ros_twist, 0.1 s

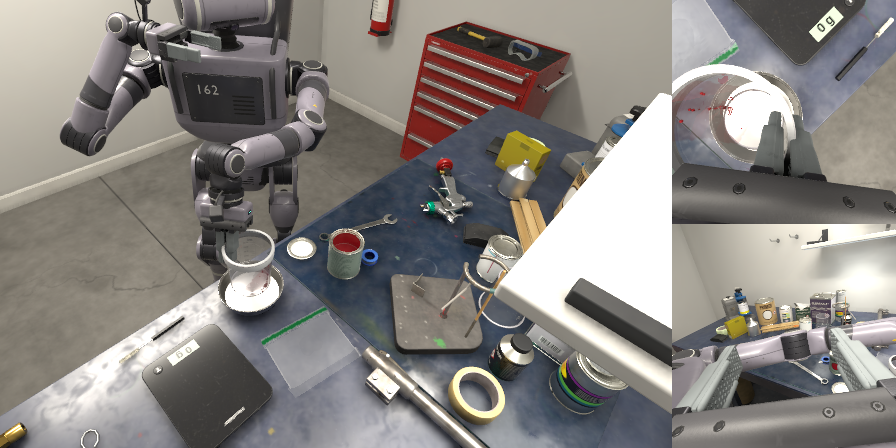R 270 2 1323, 24 97 -7, 97 -24 5, 94. L 663 92 1035, 36 -2 -93, -17 -99 -4, 9. Camera 1216 273 1668, -72 6 -69, 1 100 7

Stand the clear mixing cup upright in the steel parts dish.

right_twist: {linear: {x: 0.000, y: 0.000, z: 0.000}, angular: {x: 0.00, y: 0.00, z: 0.00}}
right_gripper: {position: 0.094}
left_twist: {linear: {x: 0.004, y: -0.007, z: -0.008}, angular: {x: 0.00, y: 0.00, z: 0.00}}
left_gripper: {position: 0.000}
